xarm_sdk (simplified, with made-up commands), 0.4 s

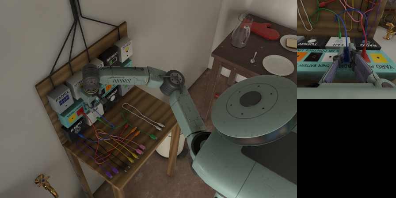R 804 66 203, 20 0 -98, -1 100 0, 11. Base. Camera 81 568 1250, 39 -51 -77, -80 -60 0
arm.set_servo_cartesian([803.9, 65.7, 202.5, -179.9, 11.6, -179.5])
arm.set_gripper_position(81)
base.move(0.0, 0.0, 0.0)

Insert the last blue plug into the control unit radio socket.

arm.set_servo_cartesian([795.7, 66.3, 216.7, -179.7, 11.5, -177.2])
arm.set_gripper_position(160)
base.move(0.4, 0.0, 0.0)
